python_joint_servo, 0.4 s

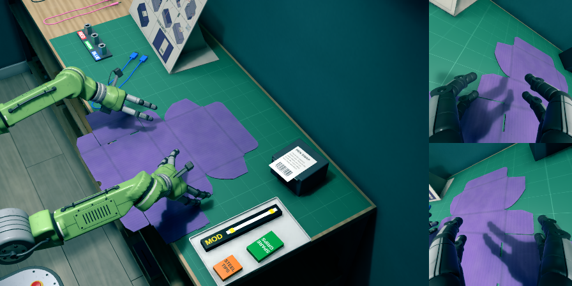R joints 8 -22 66 55 54 -70 96, 627 -146 856, 66 41 -63, 15 -90 -42, 126, tips 18 -74 147, 18 74 147, -18 72 147, -18 -74 147. L joints 3 -24 63 58 32 -58 117, 643 170 846, 75 -18 -64, 14 -90 42, 83, tips 18 50 147, 18 -49 147, -18 -49 147, -18 50 147. Torso joints 676. Base. Camera 205 -1008 2033, 35 58 -73, 86 -51 0
right.servo_j([0.131, -0.391, 1.144, 0.961, 0.940, -1.228, 1.669])
right.gripper.move(0.126)
right.move_thumb(0.018, -0.074, 0.147)
right.move_index(0.018, 0.074, 0.147)
right.move_middle(-0.018, 0.072, 0.147)
right.move_ring(-0.018, -0.074, 0.147)
left.servo_j([0.048, -0.416, 1.102, 1.020, 0.556, -1.008, 2.047])
left.gripper.move(0.083)
left.move_thumb(0.018, 0.050, 0.147)
left.move_index(0.018, -0.049, 0.147)
left.move_middle(-0.018, -0.049, 0.147)
left.move_ring(-0.018, 0.050, 0.147)
torso.move(0.676)
base.move(0.000, 0.000, 0.000)

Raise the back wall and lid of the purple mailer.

right.servo_j([0.136, -0.401, 1.146, 0.963, 0.950, -1.235, 1.672])
right.move_middle(-0.018, 0.079, 0.144)
left.servo_j([0.048, -0.426, 1.102, 1.023, 0.560, -1.009, 2.050])
left.move_index(0.018, -0.050, 0.147)
left.move_middle(-0.018, -0.057, 0.146)
